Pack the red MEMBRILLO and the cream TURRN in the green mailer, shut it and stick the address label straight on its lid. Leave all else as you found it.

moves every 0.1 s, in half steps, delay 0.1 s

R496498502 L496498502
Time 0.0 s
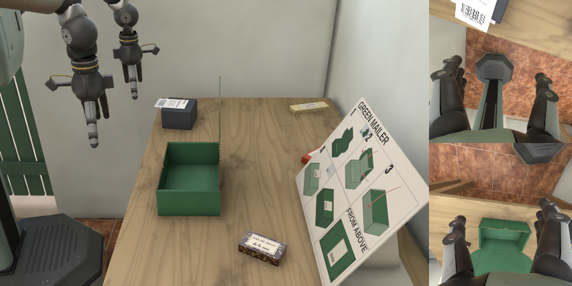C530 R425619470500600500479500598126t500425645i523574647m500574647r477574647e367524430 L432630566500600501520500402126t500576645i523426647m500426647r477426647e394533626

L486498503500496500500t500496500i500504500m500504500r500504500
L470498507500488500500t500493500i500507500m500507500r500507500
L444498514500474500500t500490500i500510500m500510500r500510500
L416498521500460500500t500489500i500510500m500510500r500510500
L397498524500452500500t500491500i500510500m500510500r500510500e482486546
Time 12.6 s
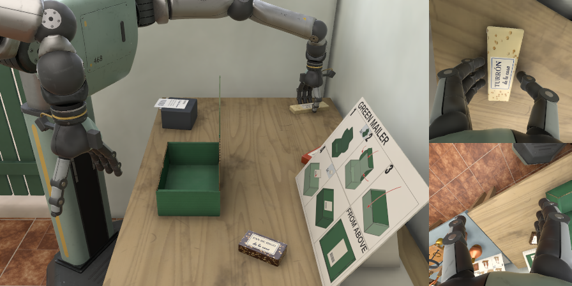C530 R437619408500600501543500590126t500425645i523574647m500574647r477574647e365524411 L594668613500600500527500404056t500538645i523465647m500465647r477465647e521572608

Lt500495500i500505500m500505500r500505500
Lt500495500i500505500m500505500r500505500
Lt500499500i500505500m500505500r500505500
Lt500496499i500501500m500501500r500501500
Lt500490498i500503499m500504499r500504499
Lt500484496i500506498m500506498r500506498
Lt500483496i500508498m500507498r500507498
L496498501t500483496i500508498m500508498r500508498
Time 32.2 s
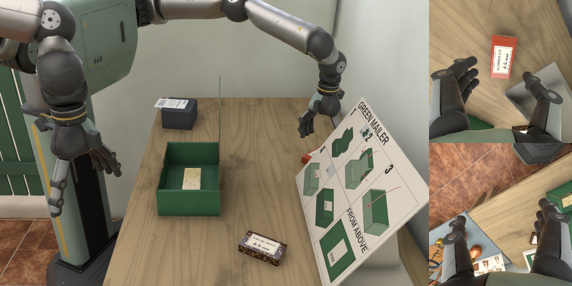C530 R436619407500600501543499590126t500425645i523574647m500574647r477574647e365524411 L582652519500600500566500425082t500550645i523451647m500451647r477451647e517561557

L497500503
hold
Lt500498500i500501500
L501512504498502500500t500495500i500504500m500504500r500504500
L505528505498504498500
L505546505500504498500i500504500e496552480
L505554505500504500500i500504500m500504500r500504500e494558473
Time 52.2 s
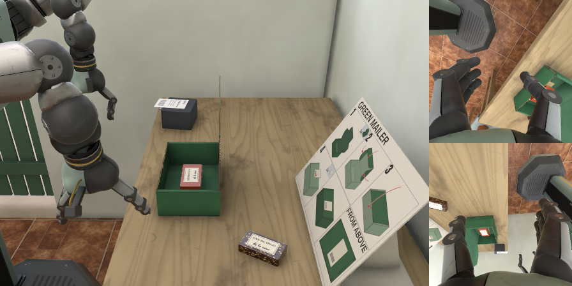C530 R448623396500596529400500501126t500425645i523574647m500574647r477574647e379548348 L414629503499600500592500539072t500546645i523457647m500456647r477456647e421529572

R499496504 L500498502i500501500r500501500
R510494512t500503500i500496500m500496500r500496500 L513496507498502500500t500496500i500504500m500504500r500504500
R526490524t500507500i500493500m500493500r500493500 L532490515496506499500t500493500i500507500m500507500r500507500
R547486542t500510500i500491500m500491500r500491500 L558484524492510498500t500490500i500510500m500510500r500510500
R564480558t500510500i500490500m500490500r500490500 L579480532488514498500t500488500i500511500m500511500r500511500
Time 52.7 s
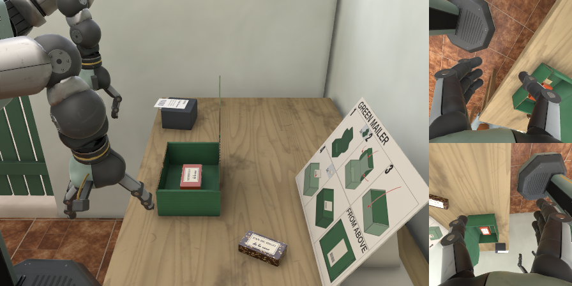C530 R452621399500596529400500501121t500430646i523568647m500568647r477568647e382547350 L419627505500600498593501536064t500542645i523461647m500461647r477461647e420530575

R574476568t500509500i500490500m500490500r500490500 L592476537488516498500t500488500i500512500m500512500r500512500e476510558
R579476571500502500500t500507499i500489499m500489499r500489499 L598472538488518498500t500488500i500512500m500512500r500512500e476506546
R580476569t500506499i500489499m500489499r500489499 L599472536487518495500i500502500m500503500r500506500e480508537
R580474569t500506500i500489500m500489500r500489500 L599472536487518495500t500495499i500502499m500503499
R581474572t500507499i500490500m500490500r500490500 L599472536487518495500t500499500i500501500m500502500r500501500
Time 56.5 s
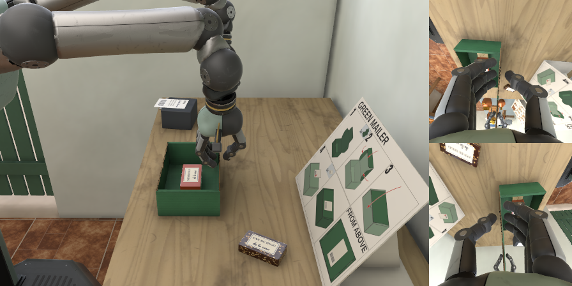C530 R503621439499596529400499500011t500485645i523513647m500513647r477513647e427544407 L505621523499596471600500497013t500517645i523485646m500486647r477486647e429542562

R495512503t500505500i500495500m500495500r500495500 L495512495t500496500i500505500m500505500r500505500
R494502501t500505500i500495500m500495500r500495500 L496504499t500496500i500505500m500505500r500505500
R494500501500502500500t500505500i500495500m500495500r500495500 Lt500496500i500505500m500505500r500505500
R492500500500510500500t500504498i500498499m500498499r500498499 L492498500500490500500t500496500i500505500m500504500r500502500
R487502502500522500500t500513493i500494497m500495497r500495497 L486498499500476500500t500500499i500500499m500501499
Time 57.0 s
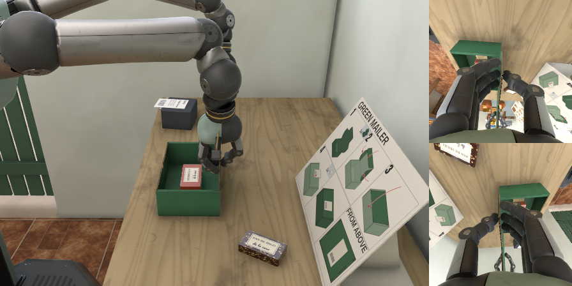C530 R503625440500596529400500500000t500489646i523507647m500507647r477507647e427546406 L504625522499596471600500497002t500512645i523492647m500493647r477493647e430544563

R479502504500538500500t500521488i500491495m500491495r500490495 L480498498500462500500t500492496i500503498m500505497r500505497
R473500505500552500500t500522488i500490495m500489495r500489495 L476498497500450500500t500484491i500507496m500509495r500510495
R472498507500558500500t500521488i500490495m500489495r500487494 L475498495500442500500t500478489i500510496m500511495r500513494
R476498509500558500500e482508458 L475496491500440500500i500508497e487508536
R477498512500560500500 L476496489500440500500t500480489i500506497e491504523
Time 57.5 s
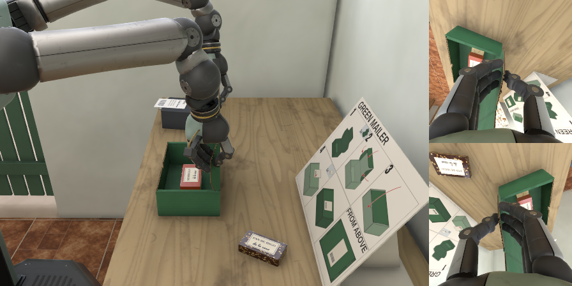C530 R498625441511596528407500537000t500491644i523506646m500506646r477507646e422549390 L500626521510596472594500535000t500510644i523496645m500495646r477493647e426546576

R477498514500560500500i500491496 L476496487500440500500r500514494
R479498514500560502500 L479498483500440500500
R482500517500560500500e503498507 L481498482500442500500
R482500519500560498500e502488511 L481498482498440498500
R480502520501560496500e505494513 L480500480499440496500
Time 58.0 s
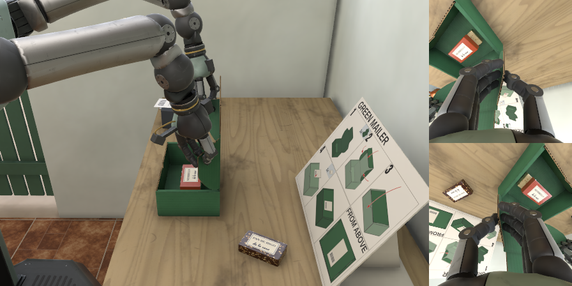C530 R494625445524595518441500580000t500491644i523505646m500506646r477508647e420549384 L495626517524595482562500579000t500510644i523496645m500494646r477493647e424547581

R480504520502560492500e507500514 L478502479497442493500
R478506520504558489500 L476504479494444489500
R476510520509554484500 L473508480489446483500
R474516519513548476500i500493497r500484493 L471514482486450477500
R469524514519538467500 L466522487480462467500e496520520
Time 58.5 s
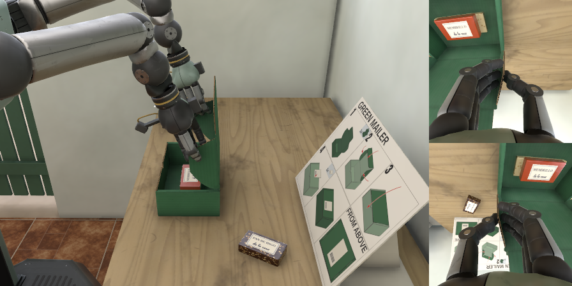C530 R488626451539592506489498599000t500491644i523504645m500507646r477509647e420549386 L490627511539592493513502599000t500510644i523496644m500494646r477492647e426549579

R465530509523524460500 L463528490477476461500
R464538505522506453500 L462536494474494456500t500481490r500516493
R465542501520494451500 L464540499475506452500
R474536499516490460500 L471534502483510462500
R484526497508490473500e453568441 L483524505493510474500e464568556
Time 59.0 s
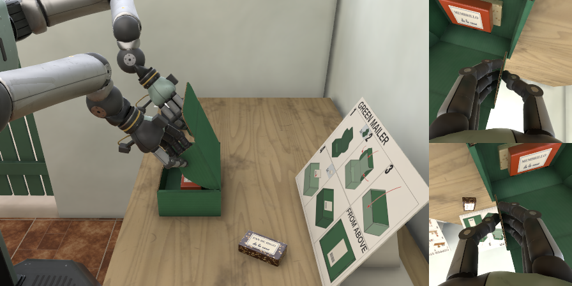C530 R479633454571569514501479598000t500492644i523505646m500507646r477509647e414562372 L481634508571569484501521598000t500509643i523496644m500494646r477493647e421559591

R489520496504490478500e453564450 L487520503496510479500e460566555
R488520498504490480500e450562453 L489518504496510479500e454562554
R488518498502488480500e449558459 L489516504496512479500e451554551
R489518496502488478500e450556465 L489518504496512479500e455556542
R491518494500488478500e458556475 L491516504498512479500t500482491i500509496r500515492e464554525
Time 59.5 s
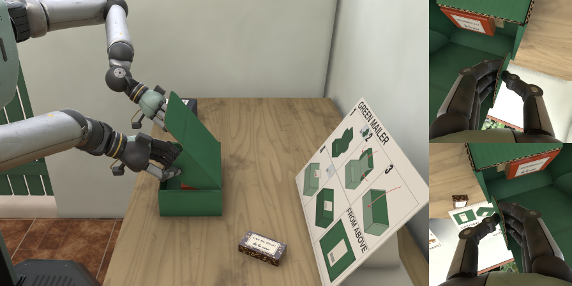C530 R476639454582553524488475596000t500492644i523506646m500507646r477508647e402578359 L477639509581553474515524596000t500509643i523495645m500494646r477493647e411575605

R493514493500488480500t500519490i500490496m500488495e468548485 L494514507500510480500e474546515
R495508493499492485500 L496506507499506485500
hold
R500498498500500498500i500491496m500487494r500483492 L502498502
hold
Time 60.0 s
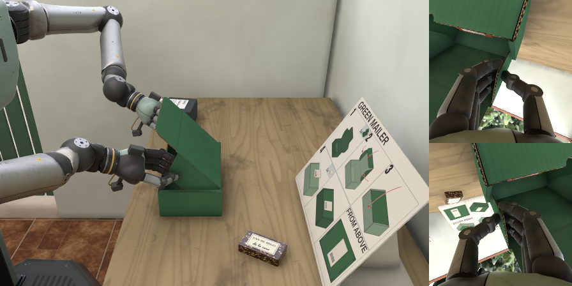C530 R474642453586542530478478595000t500492644i523506646m500507647r477509647e395587355 L475642510585543469524522595000t500509643i523495645m500494647r477492647e405584609

hold
Rt500512494i500494497m500492496r500489494
R503500496498498500500t500503499i500499499m500498499r500497499 Lt500483491r500517491
R505500495496494499500t500499500i500501500m500501500r500501500
R505498495494492499500
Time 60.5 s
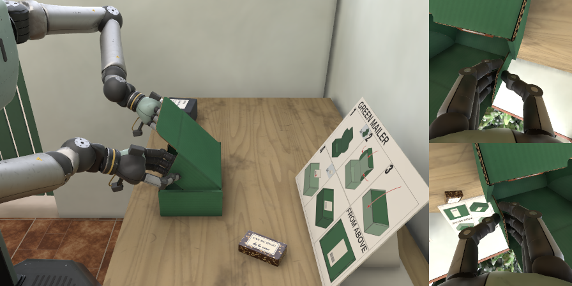C530 R475642452585543531477479595000t500492644i523506646m500508647r477510648e395586355 L475642510585542469524522595000t500508643i523495645m500494647r477492647e405584609

R501496494494490499500t500499500i500501500
R495492493496488499500t500499500i500501500m500500499r500500499
R481486492502482500500t500496500i500503500m500503500r500503500
R465478491504476501500t500494500i500507499m500506499r500506499
R456472487506470501500t500495501i500507499m500506499
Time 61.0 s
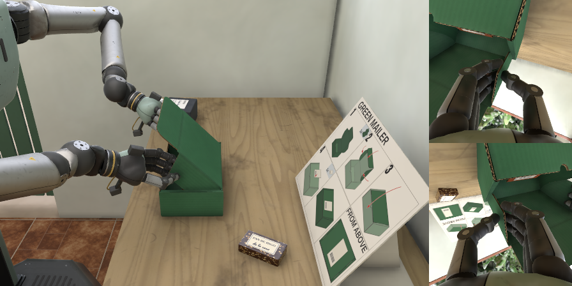C530 R473640451581543541464481591006t500489644i523511647m500512647r477513648e391583352 L476642510585542469524522595000t500508643i523495645m500494647r477492647e405584609

R457466481503466505500t500496501r500503498
R466458467492460511500i500501501m500501500r500500499
R477452452481456514500r500499500
R488448440469454520500m500498500
R496444440463452523500t500499500i500499500r500499500 Lt500484492r500518490
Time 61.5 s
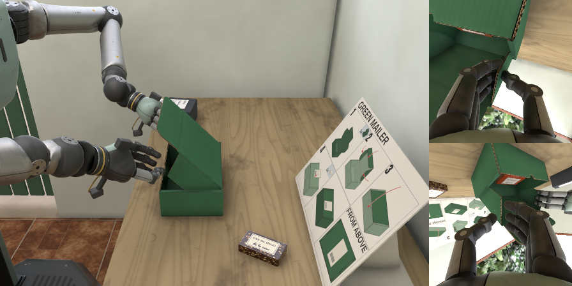C530 R464630442558553562436483575014t500484645i523516647m500516646r477516646e374573343 L476642510585542469524522595000t500508643i523495645m500494647r477492647e405584609

R501434457458450524500m500499500r500499500e552428523
R501426484458450524500
R504416509459450522500
R506412530459450522500
R506418542459452522500
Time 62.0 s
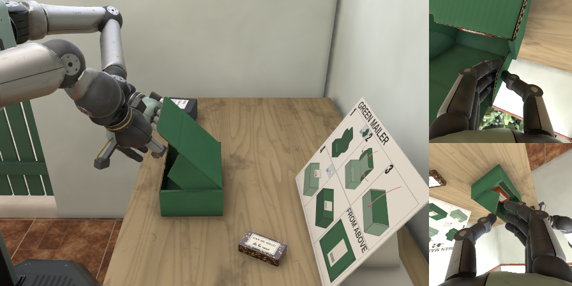C530 R464612436517583554410490543014t500484645i523515647m500515646r477515646e387554350 L476642510585542469524522595000t500509643i523495645m500494647r477492647e405584609

R503428554461456521500e596380638
R502448572468462516500e572382649
R504466591473468513500e557402659
R504486601478476510500e552444654
R506498609482480509500e547470650
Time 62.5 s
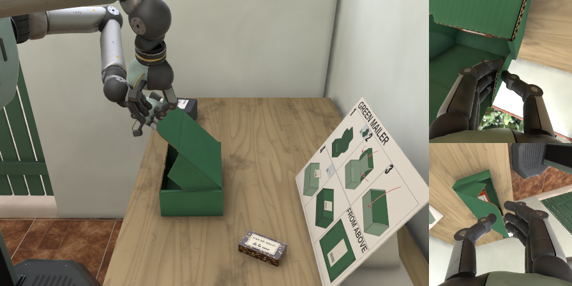C530 R466599453488596527402484513014t500484645i523515647m500515646r477515646e409525386 L475642510585542469524522595000t500508643i523495645m500494647r477492647e405584608

R505504613484482507500e534474656
R504506609487484505500e521484655
R500506600489486504500
R498510589493490503500
R499514577
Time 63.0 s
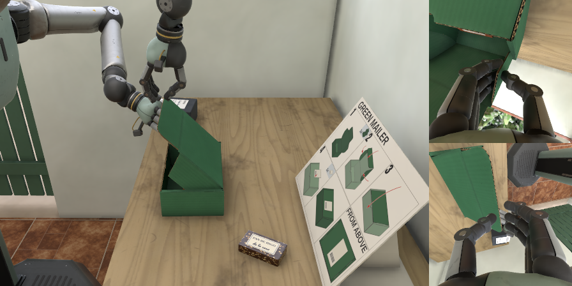C530 R467600482480597512402479500014t500484645i523515647m500515646r477515646e416519426 L476642510585542469524522595000t500508643i523495645m500494647r477492647e405584608

R497516563
R497512542500500500500
R497506526
R497502514
Lt500485493r500519490
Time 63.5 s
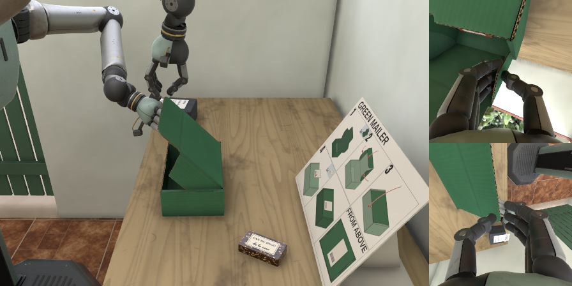C530 R467604495479597510402479499014t500484645i523515647m500515646r477515646e417524442 L476642510585542469524522595000t500508643i523495645m500494647r477492647e405584608

hold
hold
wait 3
R499500496
hold
R499498496
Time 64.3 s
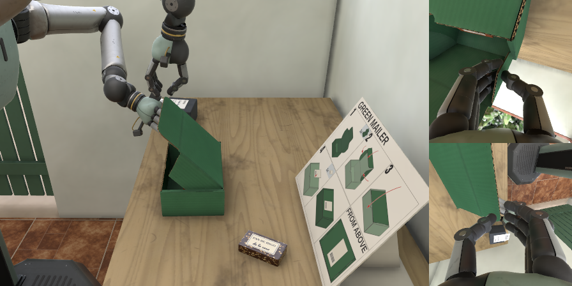C530 R467604495479597510402479499014t500484645i523515647m500515646r477515646e417524442 L476642510585542469524522595000t500509643i523495645m500494647r477492647e405584608

hold
hold
hold
R496504499t500503500i500496500m500497500r500497500
R496512501t500505500i500494500m500496500r500495500
R495520503500498500500m500496500 Lr500520489
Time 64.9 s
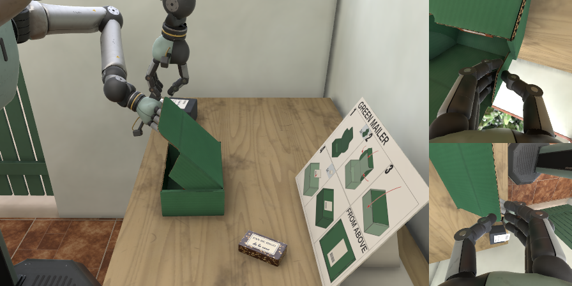C530 R468604495479597510402479499013t500484645i523514647m500515646r477515646e418524442 L476642510585542469524522595000t500509643i523495645m500494647r477492647e405584608

R493524503500496498500t500505500i500494500m500496500r500495500
R487526502500496488500t500505500i500494500m500496500r500495500
R482526498500498478500t500505500m500495500r500495500
R476524495501500465500t500505500i500499499m500495500r500495500
R474524497501500457500t500501500i500497499m500501500r500499500
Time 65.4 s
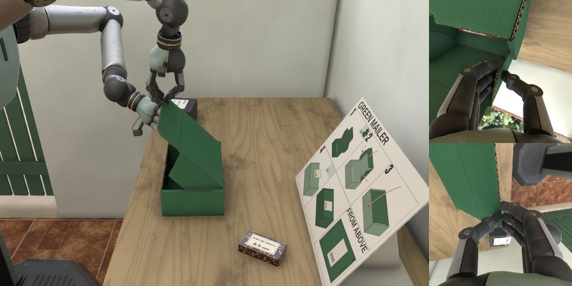C530 R466611496487599510401487497000t500491645i523508648m500508646r477507647e420526435 L475642510585542469524522595000t500509643i523495645m500494647r477492647e405584608

R476526497501500455500t500504498i500494498m500498499r500498499
R480530498500500459500
R482532496501500464500t500505498i500492498m500496499r500498499
R484532497501500465500m500497499
R488526498500500471500
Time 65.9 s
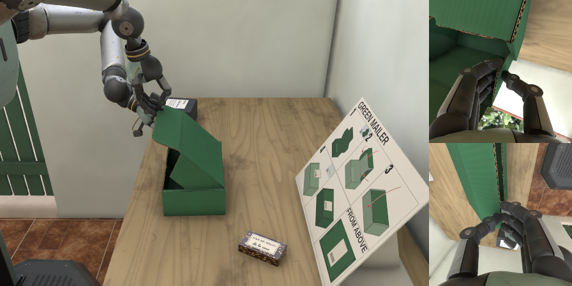C530 R460617496524596512403525497000t500492645i523508648m500507646r477505646e419524421 L476643510585542469524522595000t500509644i523495645m500494647r477493647e405584608

R491520496500498482500
R495512497500498492500
R496506497500500498500
Lt500485493i500510495
hold
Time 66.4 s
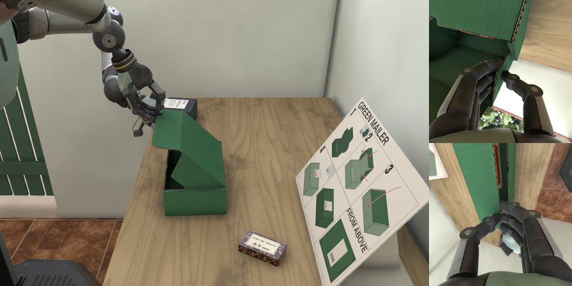C530 R459621496539591512408539497000t500491645i523507648m500507646r477505646e419524421 L476643510585542469524522595000t500509644i523495645m500494646r477493647e405584608

Lt500489495i500508496m500508496r500514492
R503496496500500510500 L498494500502502498500t500496499i500503499m500503499r500505498
R507490497500500522500 L500496500504504499500t500501500i500499500m500499500r500499500
R511482496497500534500e503504507 L504496501504506499500
R511476496497498542500i500495498r500499500e502504519 L504498501506508499500i500499500m500499500r500499500
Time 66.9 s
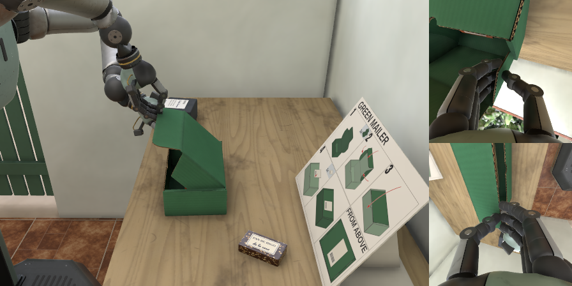C530 R460619497529595512405530497000t500492645i523506648m500507646r477504646e419524420 L476642510585543468526520594001t500511644i523494646m500493647r477492647e405584609

R511476498500498541500 L498496502506512499500t500500499i500499500m500499500
R509480498499500533500 L487490503502514500500t500502500i500497500m500497500r500497500
R502488498501500516500t500505498 L471484504498520502500t500507500i500491500m500491499r500492499
R498494500501500506500m500497499 L458478508494526501500t500511500i500486500m500488499r500489499
L458474516487532503500t500513501i500486501m500487500r500488500
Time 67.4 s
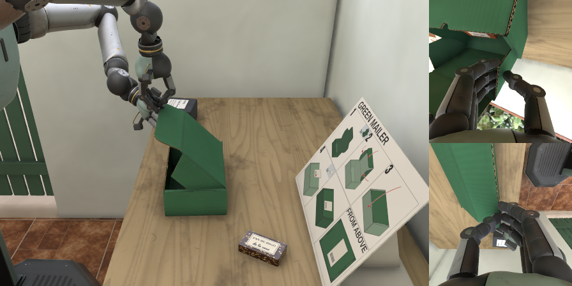C530 R462615496503599511400504497000t500493645i523504647m500507646r477503646e420525425 L473640511579543456539519590010t500515644i523488646m500487646r477487647e400580613

L474474529482532511500t500514500i500488500m500488500r500488500
Rt500505498r500499500 L507480555479530524500t500513500i500489500m500488500r500488500
Rt500506497i500498499m500496498r500499499 L542488574478528536500t500512500i500490500m500489500r500489500
Rt500507497m500495498r500498499 L571494563477528544500t500507500m500493500
L587500536476530548500e575480464
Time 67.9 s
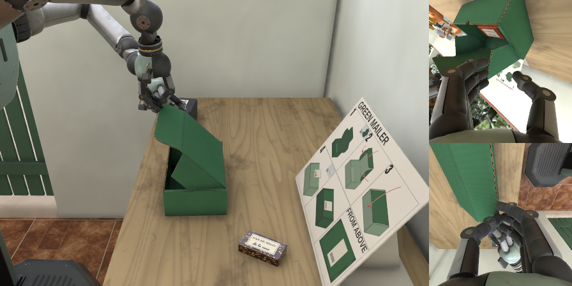C530 R462615497503599511400503497000t500494644i523501646m500508646r477502645e420525425 L474635524555545429555545571046t500533645i523470646m500469646r477469647e382574623

Rt500504498i500499500m500496499r500501500 L592506511478528549500
L589506494479526543500
Rm500496499 L582510486480524539500
L569512481483520533500
L562514478486516528500
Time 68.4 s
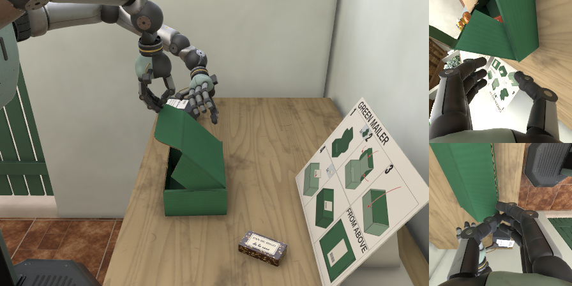C530 R462615497503599511400503497000t500494644i523501646m500508647r477503645e420525425 L497637525517542411544577545050t500535645i523467646m500467646r477467647e407574608

L555522468487514524500
L551534451490510520500
L538542436493508515500
L520538433494504507500
R496500497500500498500 L504528442497500504500
